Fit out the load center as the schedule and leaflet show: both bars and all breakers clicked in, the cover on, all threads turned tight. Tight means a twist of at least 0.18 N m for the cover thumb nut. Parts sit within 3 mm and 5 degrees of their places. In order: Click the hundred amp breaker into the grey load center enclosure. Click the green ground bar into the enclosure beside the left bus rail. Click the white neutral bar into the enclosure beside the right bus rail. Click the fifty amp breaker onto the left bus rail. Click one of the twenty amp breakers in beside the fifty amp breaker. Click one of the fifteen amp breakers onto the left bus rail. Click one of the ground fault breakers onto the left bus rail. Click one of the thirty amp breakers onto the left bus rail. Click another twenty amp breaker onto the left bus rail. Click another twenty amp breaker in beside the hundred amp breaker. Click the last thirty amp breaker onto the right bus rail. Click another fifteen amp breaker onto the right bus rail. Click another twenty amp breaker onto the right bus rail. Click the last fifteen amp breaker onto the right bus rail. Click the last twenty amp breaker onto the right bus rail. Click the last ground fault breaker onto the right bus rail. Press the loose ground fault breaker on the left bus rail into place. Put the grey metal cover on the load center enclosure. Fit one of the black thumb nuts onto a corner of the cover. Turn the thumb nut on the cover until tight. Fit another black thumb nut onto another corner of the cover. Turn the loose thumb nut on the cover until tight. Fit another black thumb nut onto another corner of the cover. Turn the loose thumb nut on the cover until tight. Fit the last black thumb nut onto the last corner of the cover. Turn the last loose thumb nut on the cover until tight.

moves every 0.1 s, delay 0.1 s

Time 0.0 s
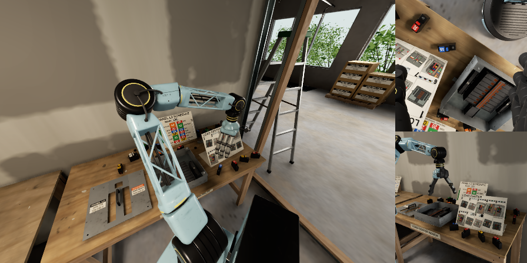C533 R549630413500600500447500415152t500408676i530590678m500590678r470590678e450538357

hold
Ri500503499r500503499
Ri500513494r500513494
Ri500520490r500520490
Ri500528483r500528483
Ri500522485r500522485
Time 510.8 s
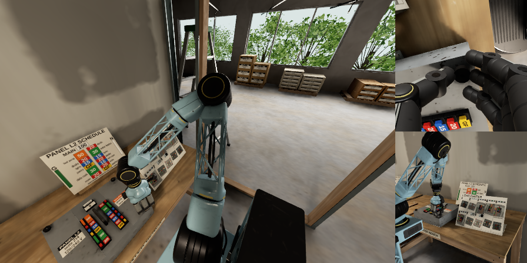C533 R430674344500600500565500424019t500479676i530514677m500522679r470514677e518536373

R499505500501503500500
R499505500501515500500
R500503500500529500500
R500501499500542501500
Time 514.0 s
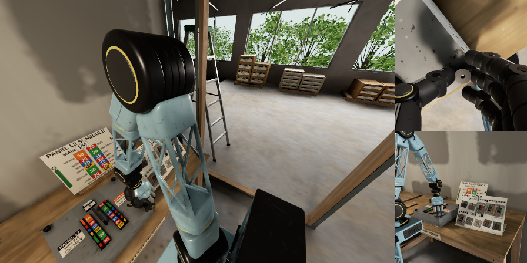C533 R430676344500600500597500525019t500480676i530513677m500523678r470513676e482508314

hold
R499500500m500490497
R499499500t500503499m500495499
Rt500499500m500499500
R499500501500498500500i500501500m500501500r500501500
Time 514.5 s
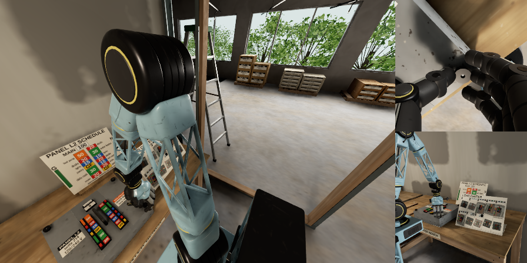C533 R429676344500600500598500522020t500480676i530513677m500523679r470513676e482508314

R499500500500489500500t500499500
R500500500500479500500t500499500i500502500r500502500
R500500500500468501500t500498500i500503500m500501499r500503500
R500500500500459501500t500494500i500508500m500504499r500508500
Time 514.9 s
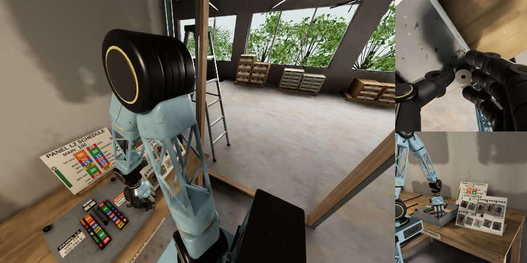C533 R429676344501600500591499541023t500479676i530514677m500525679r470514676e482508314

R500500500500454500500t500493500i500510501m500506499r500510501e506500508
R501500499500453500500i500509501r500509502
R501500500500452500500m500501500r500506501
R501500500499452500500m500498500
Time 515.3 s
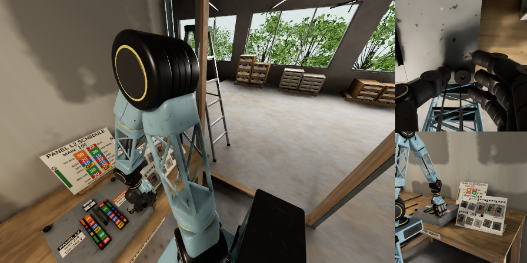C533 R430676344500600500548500588035t500472676i530524678m500531678r470524678e484508316

R500500500499452500500i500502500m500496500r500502500
R501500500500452500500
R501500500500452500500e507502511
R501500500500452500500
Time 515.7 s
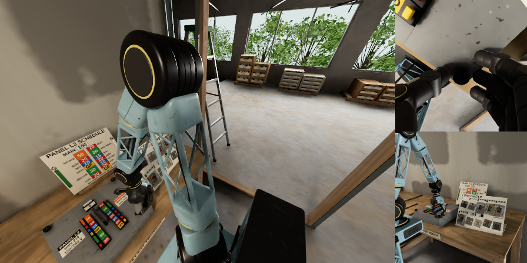C533 R430676344500600500481500598032t500471676i530526678m500527678r470526678e486508319

R500501501500451500500
R500500500500450500500
R500500500500450500500e510504515
R501500501499450500500
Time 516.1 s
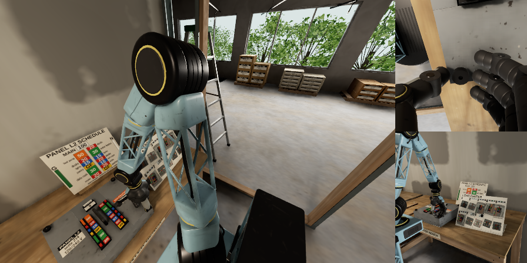C533 R430676344500600501422500562032t500471676i530527678m500527678r470526678e489509324

R501500501499449500500
R500500500500448500500
R500500500500447500500e512507522
R500500501500446500500
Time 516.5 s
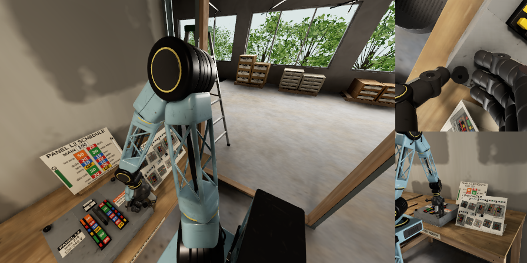C533 R430676344500600500400500493032t500471676i530527678m500527678r470526678e494511330

R500500501500445500500e517511530
R499501500500444500500
R500501500500443500500
R500500501500442500500e522521538
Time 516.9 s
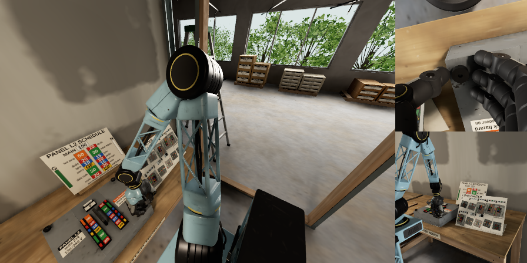C533 R430676344500600500435500424032t500471676i530527678m500527678r470526678e501515342

R500500500500443500500
R499500500500444500500
R499500500500445500500
R499500500500446500500
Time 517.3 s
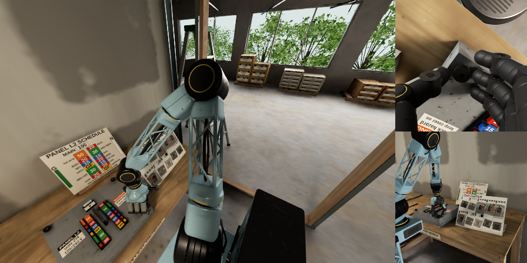C533 R429676344500600500511500401032t500471676i530527678m500527678r470526678e510524358

R500500500500448500500e517532538
R500501500500449499500
R500501499500450500500
R499501499500459500500
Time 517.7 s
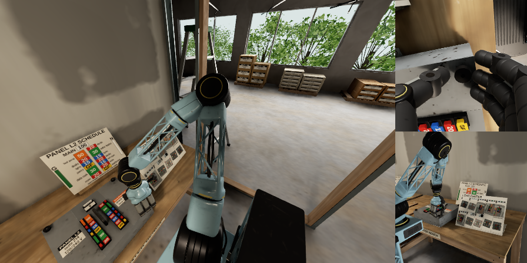C533 R429676344500600500575500434032t500471676i530527678m500527678r470526678e517537373

R500502499500472500500
R500503499500485500500
R500504500
R500503500
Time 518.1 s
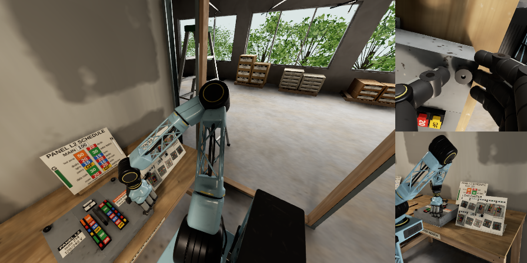C533 R429677344500600500594500465032t500472676i530527678m500527678r470526678e520545381

hold
hold
R500500500t500502500i500498500m500498500r500498500
R500498500500501499500t500504500i500495500m500494500r500495500
Rt500505500i500491500m500491500
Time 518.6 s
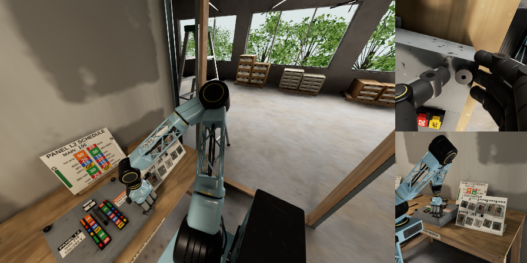C533 R429677344500600500594501465030t500472676i530526678m500526678r470525678e520545381

R500499499500501500500t500505500i500496500m500501500r500496500
R500499500500502500500t500504500i500496500r500496500
R500499500500506500500t500504500i500497500m500502499r500496500e500499499
R500500500500520500500t500501500i500501500m500498500r500501500
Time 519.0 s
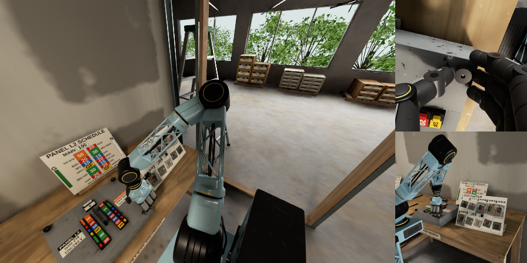C533 R429676344500600500593500463025t500478676i530520678m500526678r470520678e519544380

R500501500500535500500t500507498i500497499m500493499r500498499
R500500500500545500500t500514495i500493498m500489498r500494498
R500499500500549500500t500519492i500490497m500488497r500490497
R501499500500552500500m500488496
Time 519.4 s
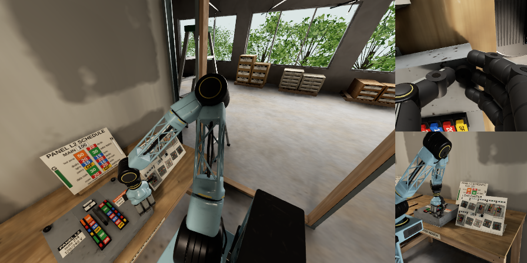C533 R429677344500600500563500423019t500481675i530515677m500524678r470516676e516537373

R501499499500553500500t500517493i500495499m500486496r500494499e484472464
R501499498500554500500t500515494r500498500
R501499498500554500500t500514494i500499500m500487496
R500499497500555500500t500512495i500501500m500488496r500502500
